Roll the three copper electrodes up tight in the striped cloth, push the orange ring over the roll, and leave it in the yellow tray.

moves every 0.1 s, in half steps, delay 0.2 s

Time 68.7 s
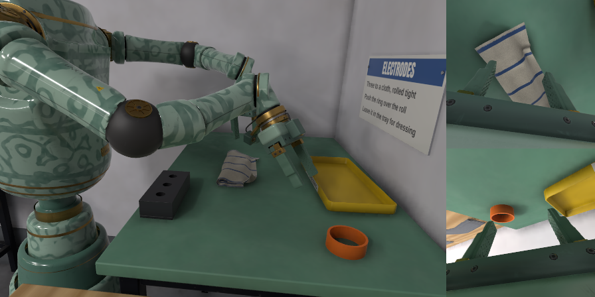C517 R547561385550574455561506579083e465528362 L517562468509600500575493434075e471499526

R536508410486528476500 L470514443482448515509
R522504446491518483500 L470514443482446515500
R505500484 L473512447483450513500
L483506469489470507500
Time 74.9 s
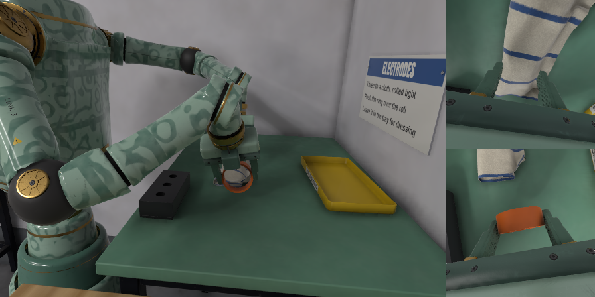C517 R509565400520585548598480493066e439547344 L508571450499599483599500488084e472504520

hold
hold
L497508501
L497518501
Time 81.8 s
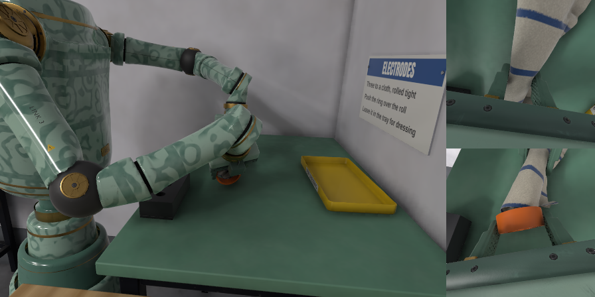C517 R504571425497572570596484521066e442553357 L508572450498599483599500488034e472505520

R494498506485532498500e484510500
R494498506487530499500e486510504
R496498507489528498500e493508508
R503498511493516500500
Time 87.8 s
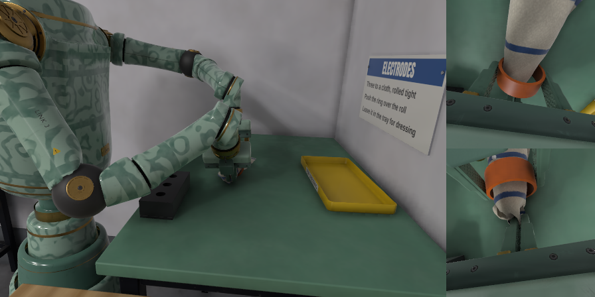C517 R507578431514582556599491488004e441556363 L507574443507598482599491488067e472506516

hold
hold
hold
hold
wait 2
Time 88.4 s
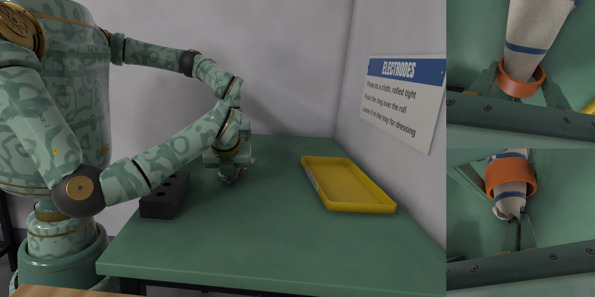C517 R507578431514582556599491488004e441556363 L507574443507598482599491488067e472506516

hold
hold
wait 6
R498496499 L498490503
R498492499 L499488509
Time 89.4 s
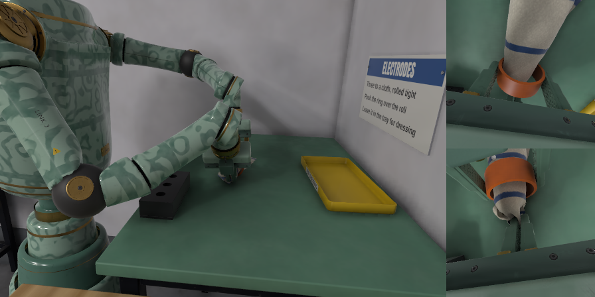C517 R507578431514582556599491488004e441556363 L507574443507598482599491488066e472506516

R499490497 L502490517
R499490497 L503494527
R498492499 L502494532
L502496532
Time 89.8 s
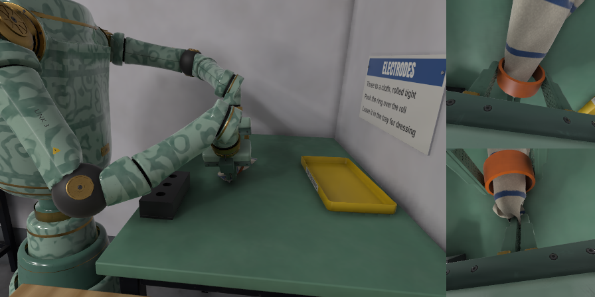C517 R507576430514582556599491488004e442555363 L507573446507598482599491489066e472506520

L502496532e496492523
L502496532e496490523
L502496532
L502496532
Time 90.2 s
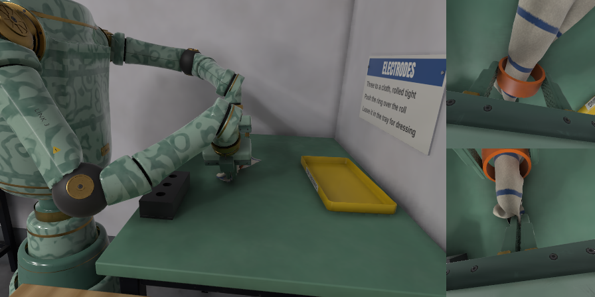C517 R507576430514582556599491488004e442555363 L508573453507598481599491489066e471505525

L504496533
L502496532
L501496522
hold
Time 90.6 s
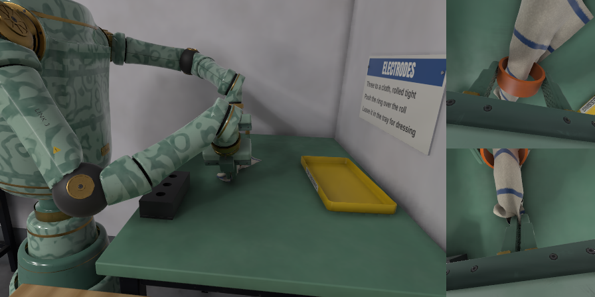C517 R507576430514582556599491488004e442555363 L509573459507598481599491488066e469505531

hold
hold
L499494502
hold
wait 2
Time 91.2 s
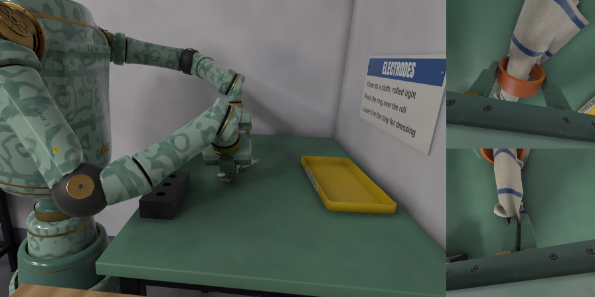C517 R507576430514582556599491488004e442555363 L509573460506598482599491488066e469505531

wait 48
R497502501 L499500502
R498506503500500500540e497508510 L499504502500500500510
L499502502500500500506
R499496502500500500540 L498498503500500500525
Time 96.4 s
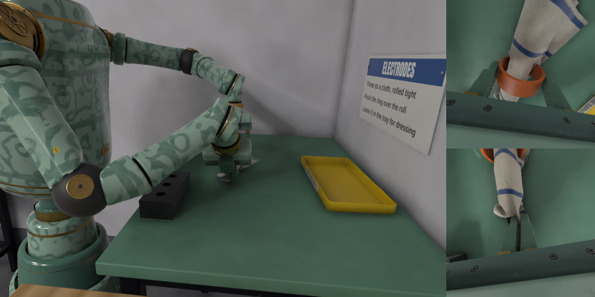C517 R507577430514582556599491488004e441556363 L509573460507598482599491488066e469505531

R499494502500500500540
R499494506500500500537 L500500504500500500518
R502492524497500501500 L503500523497500505500
R505488542496500500503 L505500540494500510500
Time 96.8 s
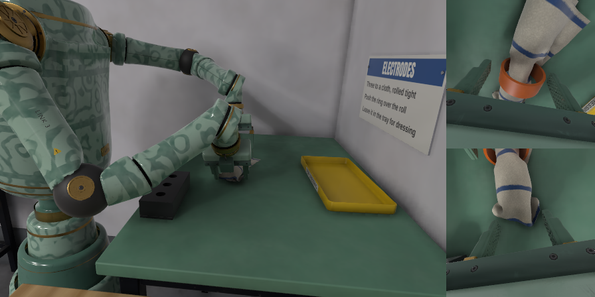C517 R507577431514582556599491488091e442556364 L509574461507598482599491488094e469505532

R505488551493500500500 L505504547493500512500
R504488553493500500500 L505506542493502512500
R506492561493500500500 L503512527
R508496574492500502500e528486567 L501518510499500502503
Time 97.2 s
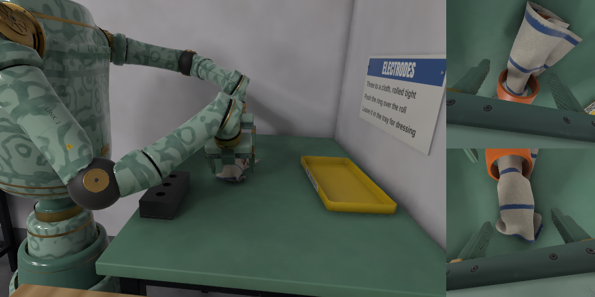C517 R508574440513584553599491489094e448553371 L511574469499597477599498489094e466507537

R509498579490502501500 L501522503
R509498577491502499500 L499522502500500500460
R505498551 L497514501500500500460
R501498526498500499479 L498504499500500500460
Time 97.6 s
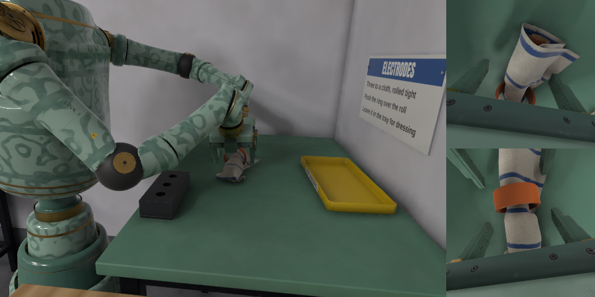C517 R510574457513587547599492488094e454549386 L511579472497597476599500488096e465510537

R499500509 L499498497500500500460
L498498499500500500490
R500498500 L500500500500500500490
R500498500501500498479 L500500500500500500490
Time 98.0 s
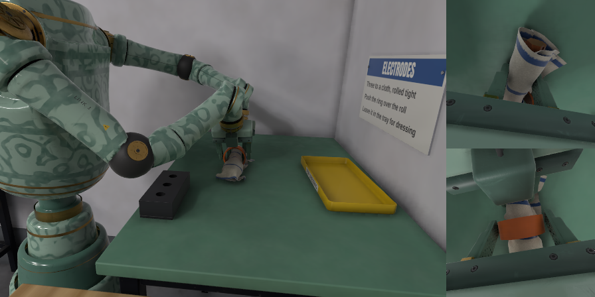C517 R511574462513588545599491489073e455548389 L511580472497597476599500488035e465510537

L497500501500500500490
R497500501 L500500500500498500490
L500500500500500500490
hold
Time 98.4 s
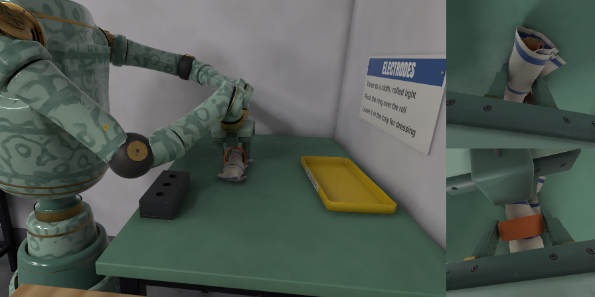C517 R511574462514588546599491488066e454548389 L511580472497597476599500488035e465510537

hold
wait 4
R497498501 L500498500
Re503508502 Le503498502
Re509514501 Le506502506
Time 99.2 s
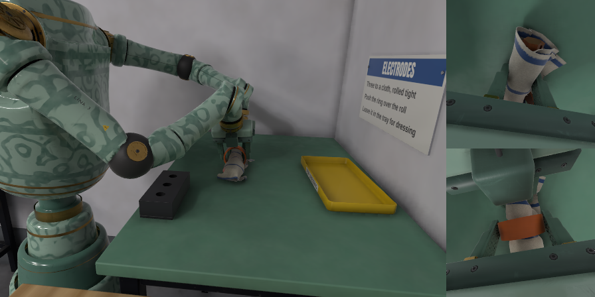C517 R511574462514588546599491488066e454549389 L511580472497597476599500488035e465510537

Re512518500 L500496500e507508508
Re514520499 Le506510510
R497496501e517524498 Le507512511
Re520526498 Le509514512
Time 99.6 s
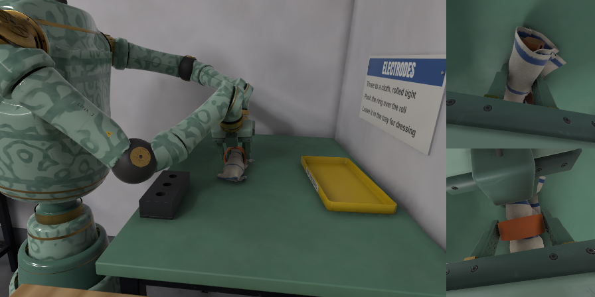C517 R511574462514588545599491488066e457552389 L511580472497597476599500488035e467512539

Re523526500 L500496500500498500500e509516512
Re524526498 Le512516511
R501502498500500500500 L504512498500502500500
hold
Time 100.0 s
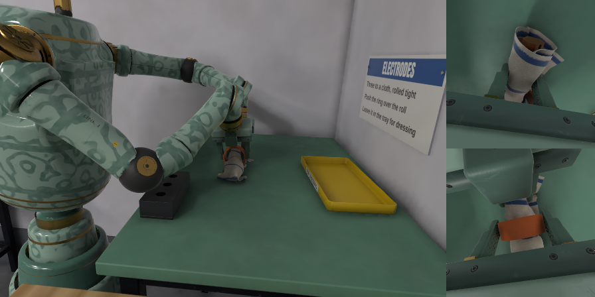C517 R511573462514588546599490488066e459556389 L510574472499597476599499488034e468511541

L500516500499500502500
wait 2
R500500500
Re509492489
Re526472464
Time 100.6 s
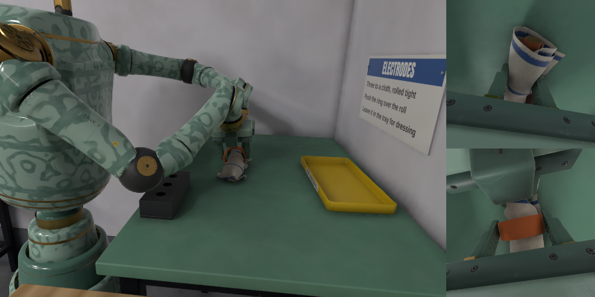C517 R511574462514588545599490488066e459556389 L511579472497597476599500487034e468514540

Re536454449
Re536444449
Re536438454
Re534434462
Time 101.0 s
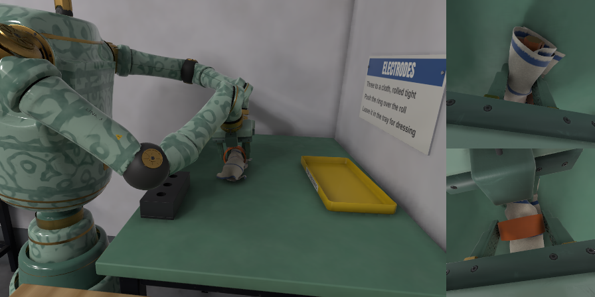C517 R511574462514588545599490488066e466547379 L511579472497597476599500487034e468514541

Re531432467
Re528430475
Re526428483
Re523426488
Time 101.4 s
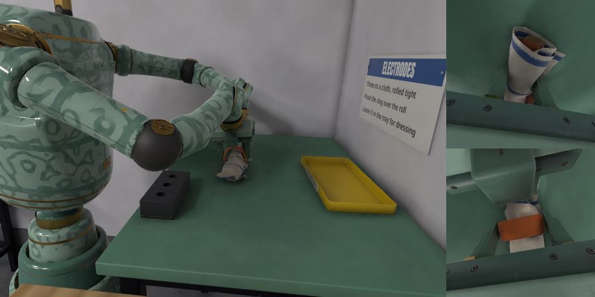C517 R511574462514588545599490488066e473532372 L511579472497597476599500487034e468514541

Re519424495
R501500498498500499500e512446500
Re504478500
hold
